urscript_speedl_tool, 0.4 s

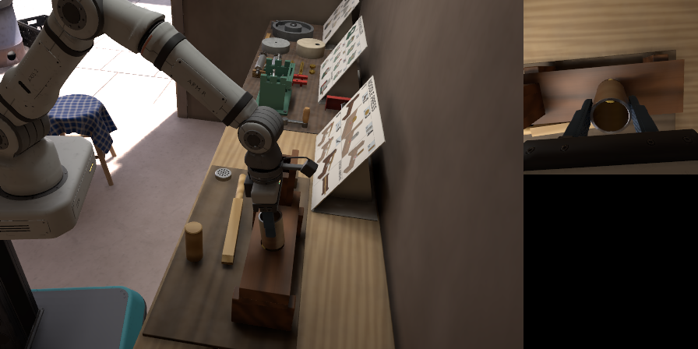R 63 616 666, 17 98 -3, -14 -1 -99, 50. Base. Camera 812, 4 59 80, 100 -7 0

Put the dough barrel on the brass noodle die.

speedl(in_tool([0.003, 0.000, 0.019, 0.00, -0.23, 0.00]), a=5)
rq_move(162)
set_base([0.000, 0.000, 0.000])
